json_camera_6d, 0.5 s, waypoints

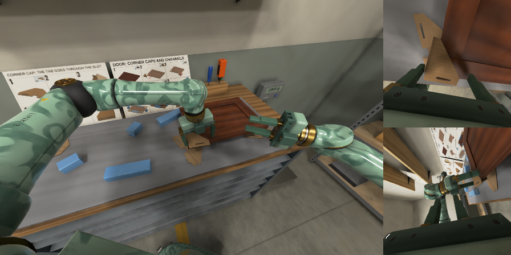R 186 -11 400, -95 -22 22, 0 71 70, 30. L 30 43 514, 14 67 73, 94 -31 10, 104. Base. Head 12 45. Camera 494, 0 -71 -71
{"right": {"position": [0.186, -0.011, 0.400], "rotation": [0.310, -0.667, 0.677, -0.002, 0.712, 0.702], "gripper": 0.030}, "left": {"position": [0.030, 0.043, 0.514], "rotation": [-0.298, -0.675, 0.675, 0.944, -0.315, 0.102], "gripper": 0.104}, "base": [0.000, 0.000, 0.000], "head": [0.209, 0.787]}

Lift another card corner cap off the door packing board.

{"right": {"position": [0.186, -0.011, 0.399], "rotation": [0.310, -0.668, 0.677, -0.002, 0.711, 0.703], "gripper": 0.030}, "left": {"position": [0.042, 0.026, 0.531], "rotation": [-0.297, -0.677, 0.674, 0.944, -0.314, 0.102], "gripper": 0.104}, "base": [0.000, 0.000, 0.000], "head": [0.207, 0.787]}
